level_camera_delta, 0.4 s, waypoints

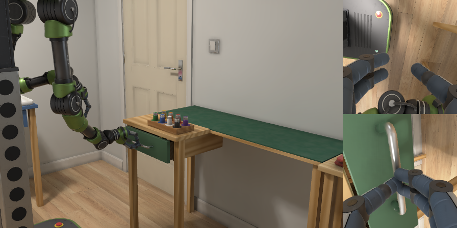R -184 632 1898, 63 56 53, -45 83 -34, 0, tips 0 -6 144, 12 2 146, -12 3 146. L -474 475 1888, 1 100 0, 72 -1 69, 29, tips 0 24 146, 12 -22 147, -12 -22 147. Base. Camera 1337, 0 24 97, 100 0 0

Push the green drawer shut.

R507500505500501500501t500503499i500496498m500497499 L500500500500500500501t500501500i500500500m500500500 B500500500
